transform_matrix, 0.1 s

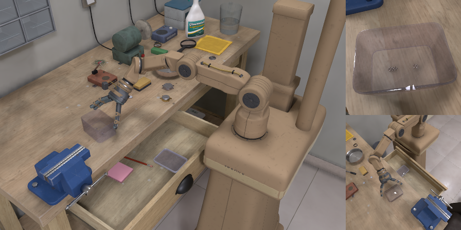R 256 -479 216, 73 -20 -66, -26 -96 0, 106, tips 0 -75 115, 10 74 116, -10 74 116. Camera 913 281 1007, -64 -44 -63, -57 82 -1
matrix: 0.633 -0.265 0.727 0.256 -0.172 -0.964 -0.201 -0.479 0.754 0.002 -0.656 0.216; gripper: 0.106; thumb: 0.000 -0.075 0.115; index: 0.010 0.074 0.116; middle: -0.010 0.074 0.116

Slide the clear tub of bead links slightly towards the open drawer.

matrix: 0.633 -0.266 0.727 0.260 -0.172 -0.964 -0.203 -0.480 0.755 0.004 -0.656 0.206; thumb: 0.000 -0.075 0.116
